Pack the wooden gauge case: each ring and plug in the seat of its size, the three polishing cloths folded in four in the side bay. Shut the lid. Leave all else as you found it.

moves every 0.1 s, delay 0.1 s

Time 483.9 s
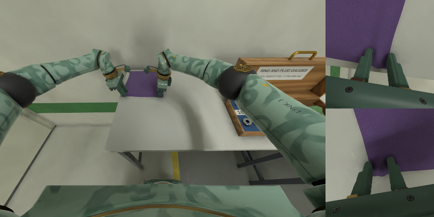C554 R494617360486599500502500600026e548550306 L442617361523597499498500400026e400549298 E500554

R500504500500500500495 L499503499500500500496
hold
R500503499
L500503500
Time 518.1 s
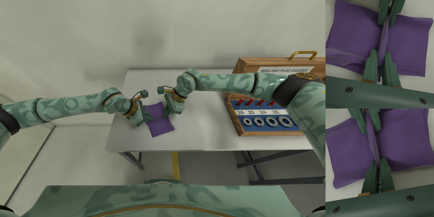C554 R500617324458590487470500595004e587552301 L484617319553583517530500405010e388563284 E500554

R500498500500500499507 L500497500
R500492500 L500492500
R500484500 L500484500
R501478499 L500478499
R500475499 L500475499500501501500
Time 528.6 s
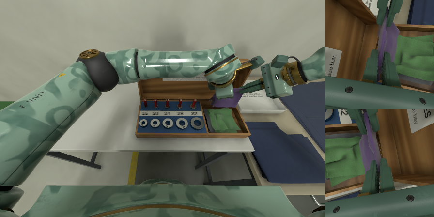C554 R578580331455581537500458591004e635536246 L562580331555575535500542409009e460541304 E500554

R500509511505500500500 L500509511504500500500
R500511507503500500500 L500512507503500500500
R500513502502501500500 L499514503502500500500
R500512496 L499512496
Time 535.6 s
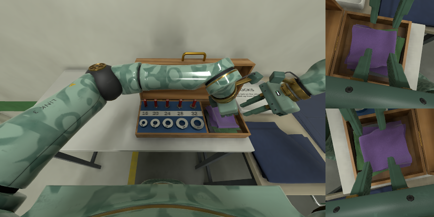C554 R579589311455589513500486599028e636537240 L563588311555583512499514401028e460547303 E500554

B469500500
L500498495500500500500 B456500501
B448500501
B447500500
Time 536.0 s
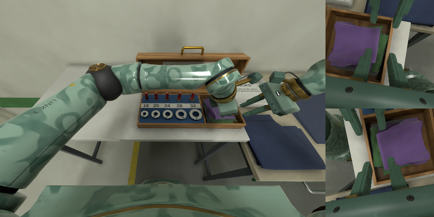C554 R579588312455589513500486599028e636537241 L563588311555583512499514401028e461548304 E500554

B449500501
B459500501
R499499500 L499499500 B474500500
hold
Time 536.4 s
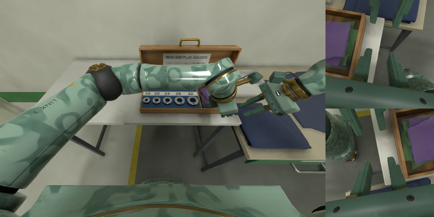C554 R579588312456589513500485599028e636537242 L563588311555583512499515401028e461548305 E500554

hold
hold
L500499499
hold
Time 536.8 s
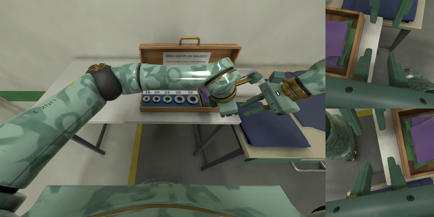C554 R579588311455589513500486599028e636537240 L563588311555583512499514401028e460548304 E500554

hold
hold
hold
hold
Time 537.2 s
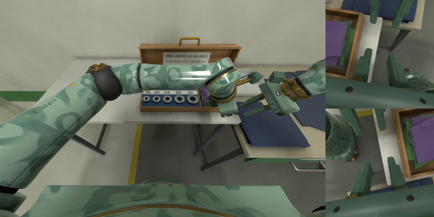C554 R579588311455589513500486599028e636537240 L563588311555583511499514401028e460548303 E500554

R496494505501500499500 L493499500500501501500
R492489511502501498500 L485498500499502501500
R487483518503501496500 L476497501498503502500
R483478523504501495500 L470496501498504503500
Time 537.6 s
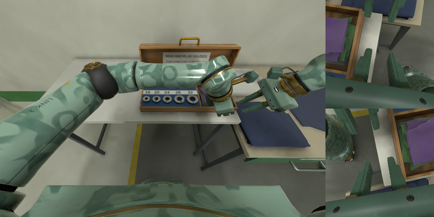C554 R576584316458590515500483599028e635537245 L557587311554584509497513401028e455547305 E500554

R481475527504501495500 L467495501498504503500
R481473528505501495500 L465495501498504503500
R481473528505501495500 L464496501497505504500
R481473529505502494500 L463495501497505504500
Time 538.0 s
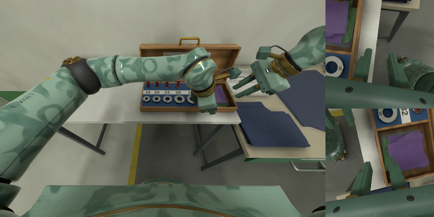C554 R568573328465591522501477597028e631536260 L542586312550586504490510401028e443544307 E500554

R480473528505502494500 L464495501497505504500
R480473528505502494500 L464495501497505504500
R481473528505501495500 L464495501497505504500
R481473528505501495500 L463495501498504504500
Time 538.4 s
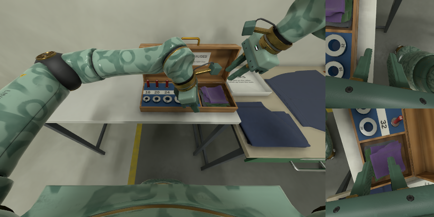C554 R560562340473592529501471596028e623531274 L527584313546589497483506402028e431542307 E500554

R481474529506501494500 L462495501498505504500
R481475529506502494500 L460496500497505504500
R480478530505502495500 L458496500498506504500
R480483532504502495503 L456497499499506504500
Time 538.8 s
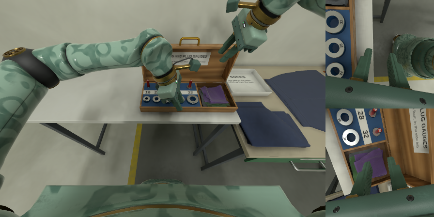C554 R552551352481592535501464593028e612524286 L511582313541591492475502403028e417539305 E500554

R480490532504502495500 L455498497499506504500
R482495530504502495500 L455499495500507504500e466497487
R485497525504501497500 L456499495500507503500
R488499522503501497500 L455500495501507503500
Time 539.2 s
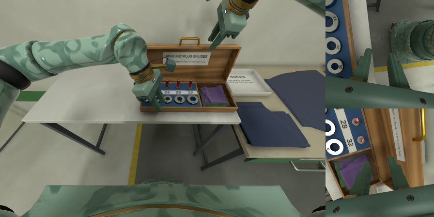C554 R544548365488591540500460592031e599520294 L492581311536593488466501406028e403537299 E500554

R489500520502501497500 L455500495501507503500
R488499519502501498500 L456500494501506504500
R488499519503501498500 L456500494501506504500
R489500520503501497500 L455500494501507503500
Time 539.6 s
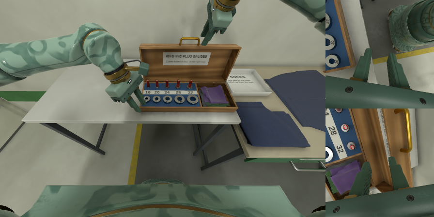C554 R539548374492590542500458591031e590518299 L473582309531594487458501409028e389535291 E500554

R489499520502501497500 L455500495501507503500
R489499519502501497500 L455500495501507503500
R489499518503502498500 L457499495500506503500
R489499518503501498500 L458500495500506503500
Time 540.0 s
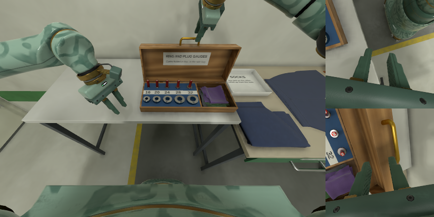C554 R534548382497589545500455589031e580517303 L454582307526595486449501414028e377533279 E500554

R491499516502501498500 L463500496501506503500
R492499513502501498500 L470500496501505503500
R494498510 L478500497
R496499506501500499500 L485499498500502502500
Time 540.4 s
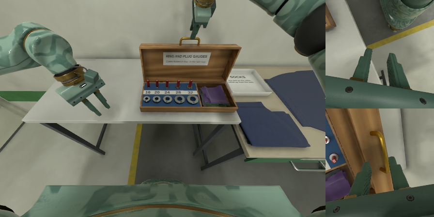C554 R531548388499588547500453588031e571517305 L441582306523596486444501417028e371532270 E500554

R499499503 L492499499
hold
hold
hold
hold
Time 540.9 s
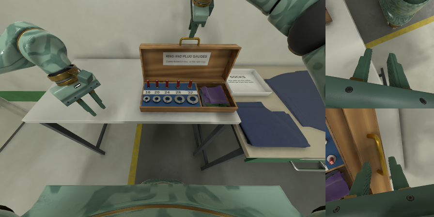C554 R530548389500588547500453588031e569517305 L439582306521597485443500418028e370532270 E500554

R500502501
R500504502
R500507503
R500509504
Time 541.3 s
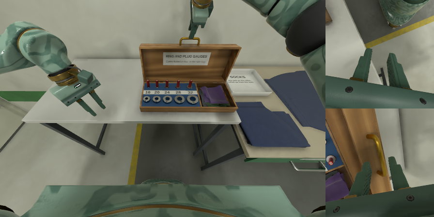C554 R530550390500588547500453588031e569518305 L439582306521597485443500418028e371532270 E500554

R500510505
R500510506
R500510506
R500510505
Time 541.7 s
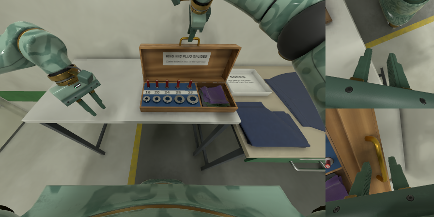C554 R530554393500588547500453588031e566521306 L439582306521597485443500418028e371532270 E500554

R500508504
R500506504
R500505503
R500504501
